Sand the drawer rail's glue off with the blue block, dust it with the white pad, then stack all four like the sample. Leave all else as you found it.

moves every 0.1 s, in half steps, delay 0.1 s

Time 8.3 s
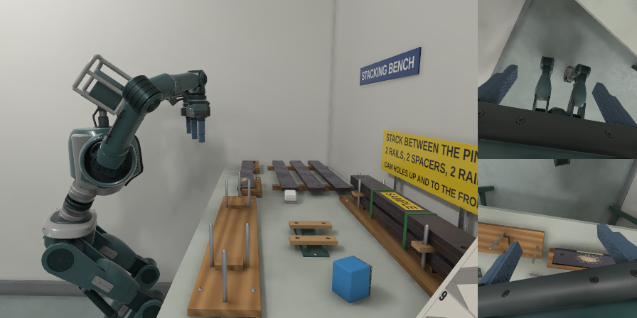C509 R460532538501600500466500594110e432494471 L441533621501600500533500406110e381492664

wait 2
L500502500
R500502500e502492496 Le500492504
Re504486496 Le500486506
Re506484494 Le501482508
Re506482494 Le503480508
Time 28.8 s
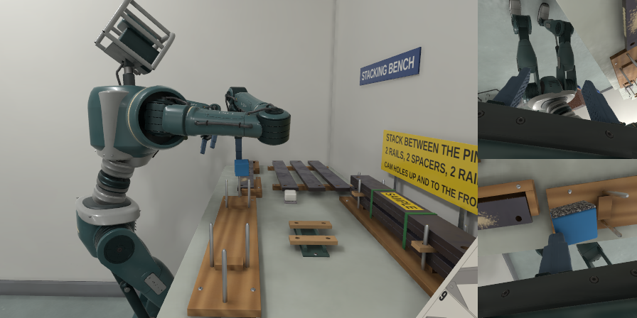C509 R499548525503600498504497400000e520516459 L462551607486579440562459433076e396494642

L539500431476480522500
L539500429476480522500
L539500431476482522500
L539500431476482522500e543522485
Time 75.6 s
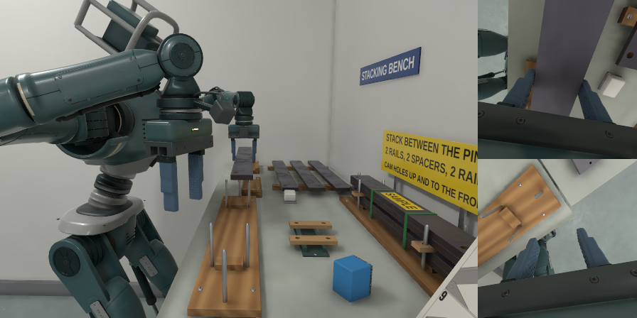C509 R475540370500600499457500410056e406508352 L502551534500600501600500495062e475493604

L491500384e575458402
L489500386e566466397
L489498384e558472391
L489498383e549478386
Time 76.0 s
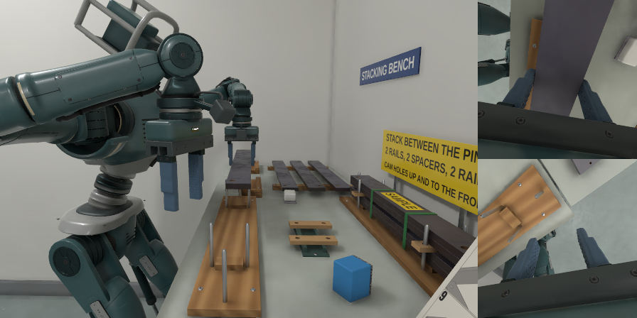C509 R475540370500600499457500410056e406508352 L499551510500600501600500495062e492484583

L491498382e541484384
L489498384e531490385
L489498384e521494386
L491500384e513498385
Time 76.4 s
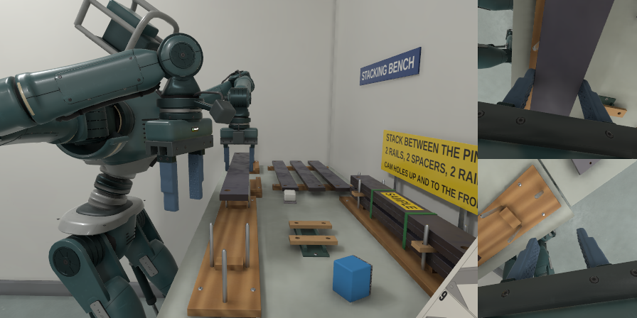C509 R475540370500600499457500410056e406508352 L497551486500600501600500495062e501480559

L491498384
L491498384
L490500390
L493508412498500498500
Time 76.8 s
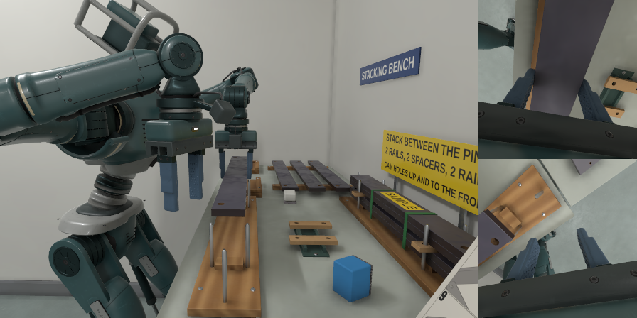C509 R475540370500600499457500410056e406508352 L495551461500600501600500495062e502481534

L495516438
L500514468
hold
L502498498
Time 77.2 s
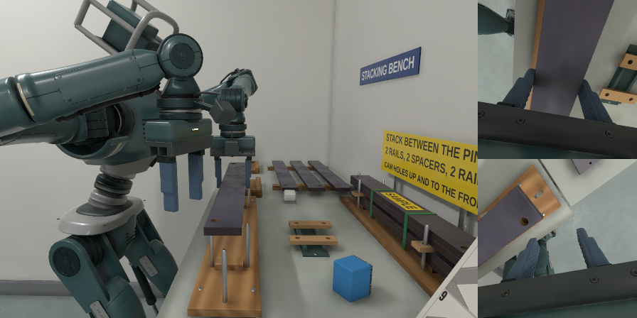C509 R475540370500600499457500410056e406508352 L493553448500600500600500495062e501484521

hold
L500500500
L502506502
L502512504
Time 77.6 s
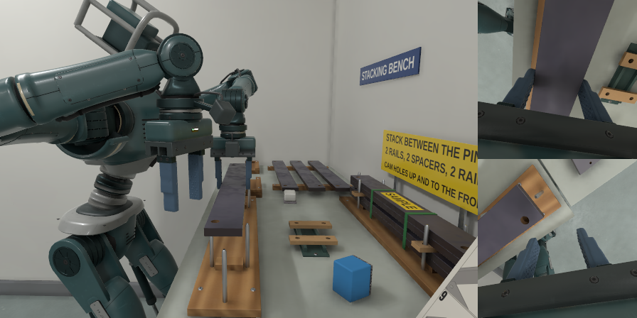C509 R475540370500600499457500410056e406508352 L493554448501600500600499495062e501484521

L502518502
L500522500
L500526500
L500530500
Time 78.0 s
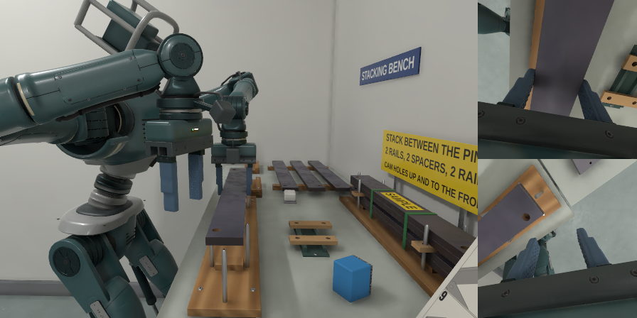C509 R475540370500600499457500410056e406508352 L494558448500600500600499495062e501486521

L500544500
L498556500
L500564502
L500560502e501524484
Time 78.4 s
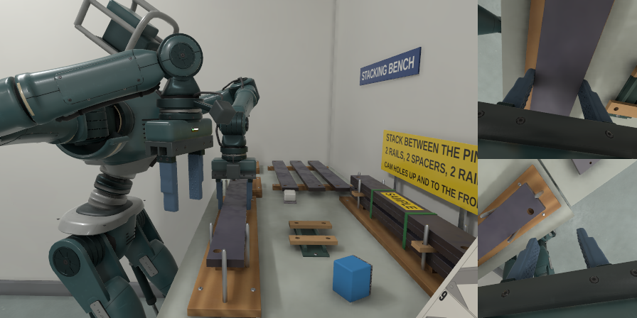C509 R475540370500600499457500410056e406508352 L494569448500600500600500495062e502491520

L500546500e499516486
L498528500e501518492
L498514500e502510498
hold
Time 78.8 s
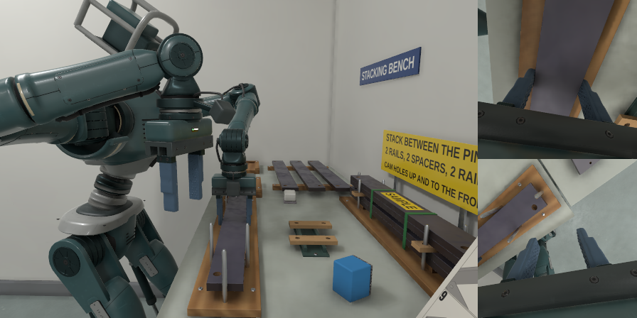C509 R475540370500600499457500410056e406508352 L494578448501600500600499495062e503496517

L500500500500500500500
hold
L500502500500500500511
hold
hold
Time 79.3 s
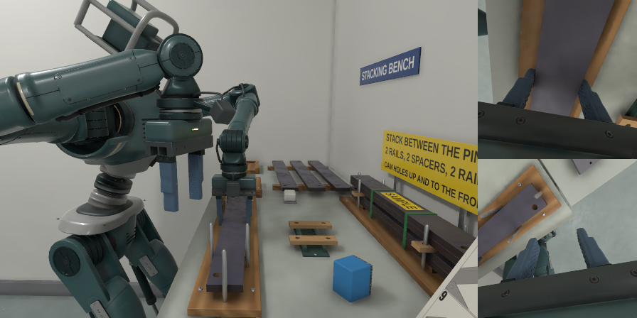C509 R475540370500600499457500410056e406508352 L494578448500600500600500495064e503496517

hold
L500494500500500500513
L502470504
L505444510
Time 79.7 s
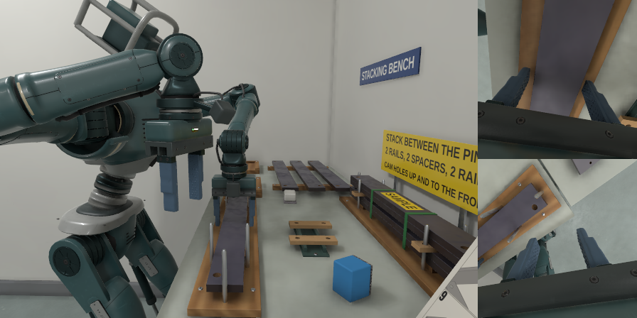C509 R475540370500600499457500410056e406508352 L494578448500600500600500495082e503496517

L513432537
L521432567
L531446590
L534462600
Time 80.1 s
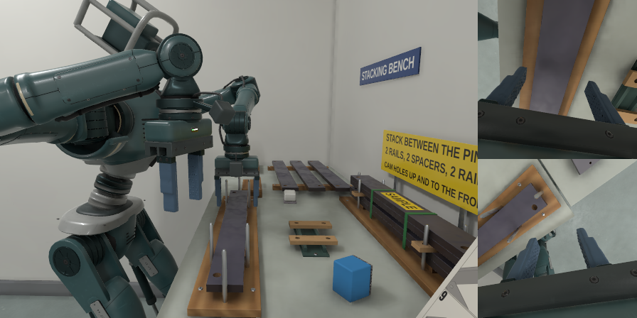C509 R475540370500600499457500410056e406508352 L496565456501600500600499495086e504488527

L534468606
L534470604
L536472606e482486606
L536474606e476492600
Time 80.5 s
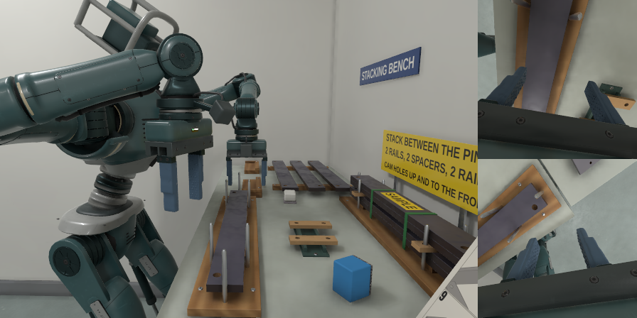C509 R475540370500600499457500410056e406508352 L504557477501600500600499495086e504484551

L536478606e470498603
L534486606e465506597
L536494608e463514591
L537500610e459520589
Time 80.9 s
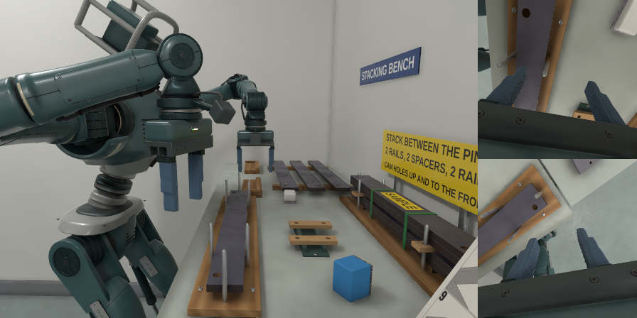C509 R475540370500600499457500410056e406508352 L511553500501600500600499495086e497484573

L536506608e456524582
L536512608e454526574
L536516606
L538518605
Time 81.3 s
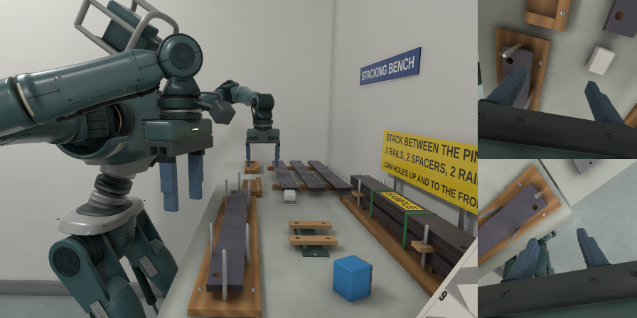C509 R475540370500600499457500410056e406508352 L519554523501600500600499495086e488489591

L536520606
L536520608
L536520608
L536520606e466518529
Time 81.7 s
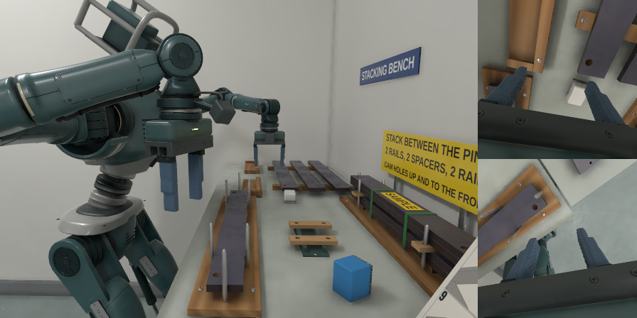C509 R475540370500600499457500410056e406508352 L527558546501600500600499495086e478496603

L536520606e468514525
L536520608e475514518
L536522606
L536520608
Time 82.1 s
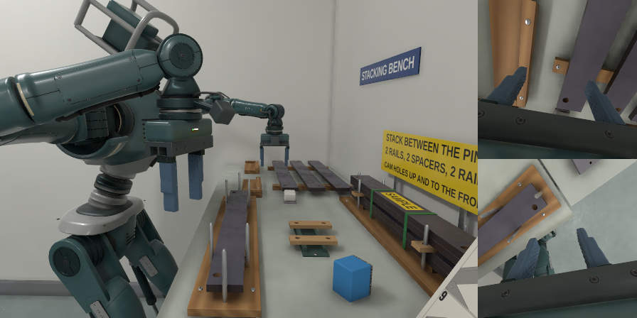C509 R475540370500600499457500410056e406508352 L535562569500600500600500495086e471500608

L536520606
L536520608
L536520606
L536518604
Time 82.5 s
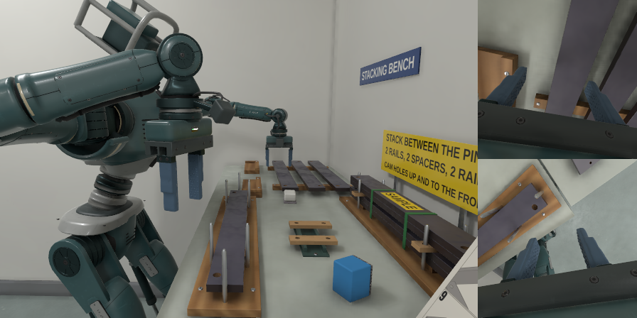C509 R475540370501600499457500410056e406508352 L543566592500600499600500495086e470503609

L531516588
L525512568502500500500
L515506537
L507502512
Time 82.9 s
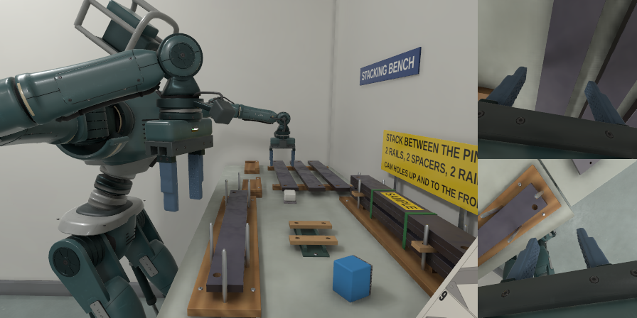C509 R475540370501600499457500410056e406508352 L549570611500600499600500495086e475504606

hold
hold
L500522500500500500490e502500498
L500544502e506508496
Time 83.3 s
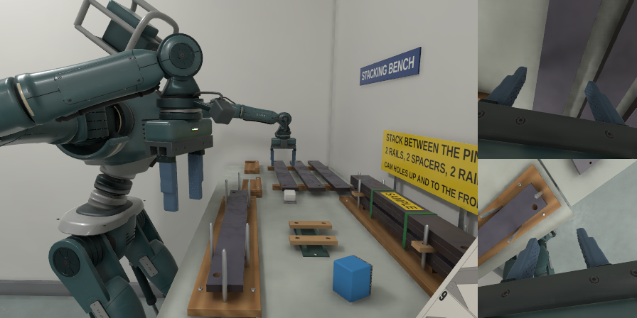C509 R475540370500600499457500410056e406508352 L550570612500600500600500495086e476505606

L500548502e508508493
L500538502e508512495
L500520500e500506498
hold
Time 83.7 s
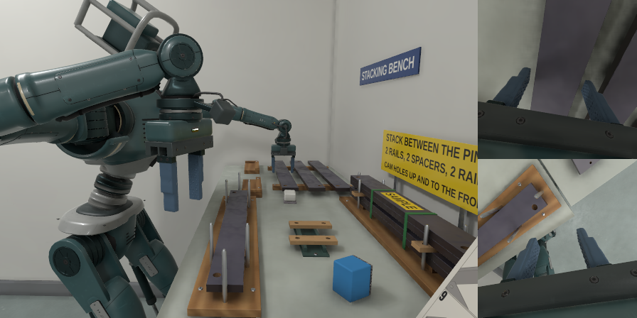C509 R475540370500600499457500410056e406508352 L550579613500600500600500495076e477506605

hold
L500500500500500500480
hold
hold
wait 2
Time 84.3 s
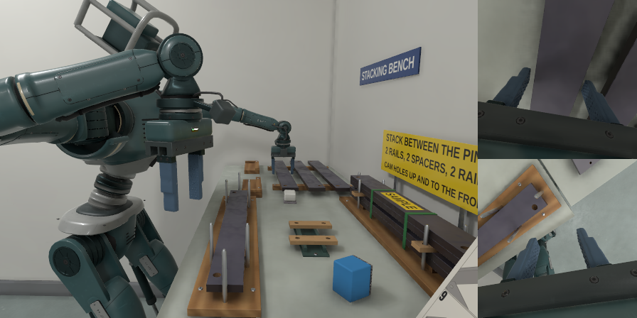C509 R475540370500600499457500410056e406508352 L550580613500600500600500495076e477507605

hold
hold
hold
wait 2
L500472496500500500490
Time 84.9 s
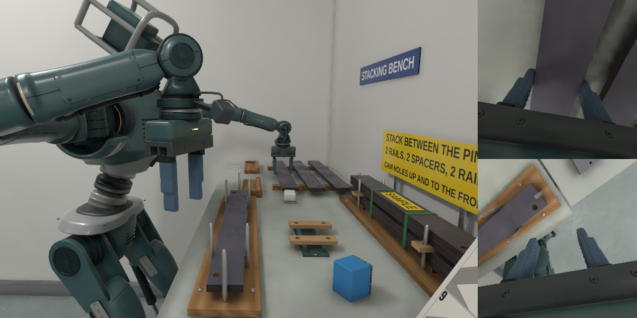C509 R475540370500600499457500410056e406508352 L550580613500600500600500495062e477507605

L497446488
L489428463
L479428437
L474436418
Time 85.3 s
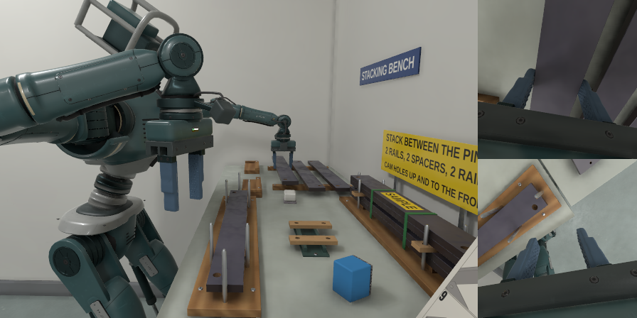C509 R475540370500600499457500410056e406508352 L549571609500600500600500495062e474504607

L469448408
L469454404
L469458404
L466462402e498482498
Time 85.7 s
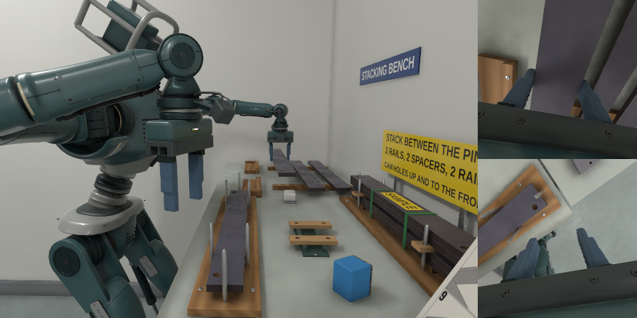C509 R475540370500600499457500410056e406508352 L543560591501600501600499496062e469501609

L466466400
L466472398
L466478396
L464484394
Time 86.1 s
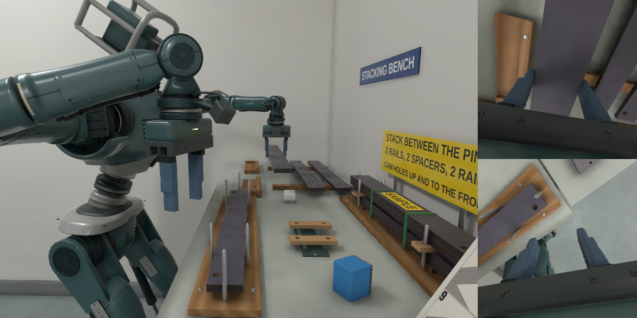C509 R475540370500600499457500410056e406508352 L535553571501600501600499496062e470498608

L464490392e528476476
L464494396e534474469
L466496396e537476465
L466498396e543476457
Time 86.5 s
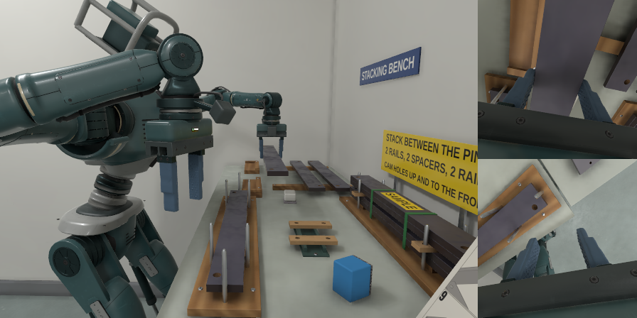C509 R475540370500600499457500410056e406508352 L528551549501600501600499496062e476493603

L464498396e544474450
L464498396e546474444
L464498396e547474434
L466498396e545476430
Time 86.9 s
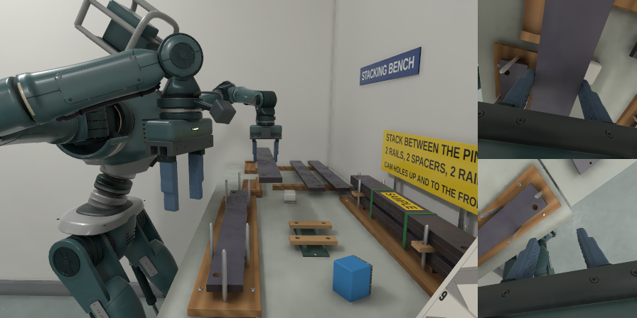C509 R475540370500600499457500410056e406508352 L521551529501600501600500496062e486488593

L466498396e544480422
L466498396e540480419
L466498396e535480413
L466498398e531482409
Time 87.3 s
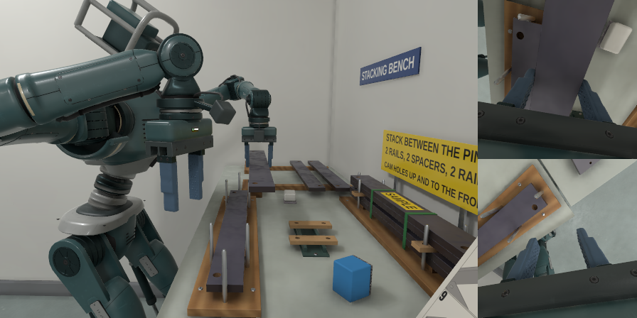C509 R475540370500600499457500410056e406508352 L513551504500600501600500496062e496483576

L466496396e525484406
L466496398
L466498398
L466498396
